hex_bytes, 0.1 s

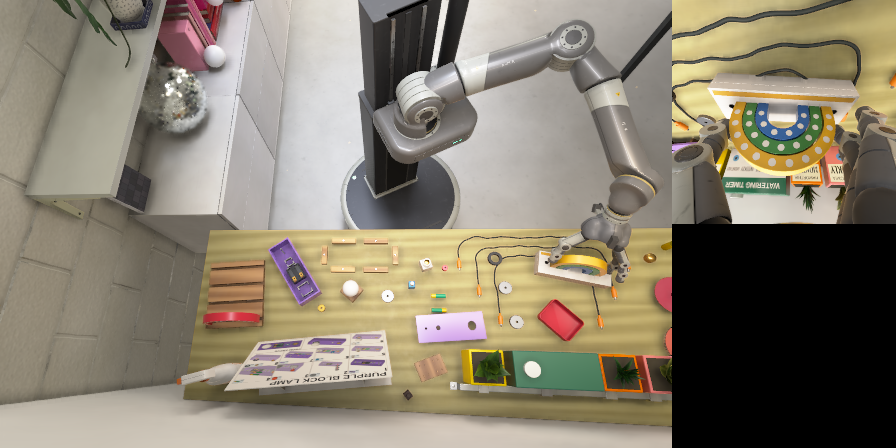R 602 1147 265, -13 87 -48, 97 1 -24, 130, tips 0 -80 177, 30 101 174, 0 74 179, -30 94 176. Base. Camera 1230, -11 93 34, 99 12 0

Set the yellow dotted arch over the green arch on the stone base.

8008008008008008003CD8007407FA8007DE80E8008E781A8007EC814800800800
